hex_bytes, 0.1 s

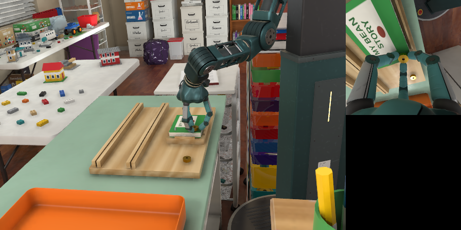R 31 499 1071, 0 100 0, 45 0 -89, 24, tips 0 -21 152, 18 10 153, -16 9 153. Base. Camera 1340, -3 39 92, 100 8 0

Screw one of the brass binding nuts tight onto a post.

8048028017FD80B563D2E800800800800800800800800800800800800
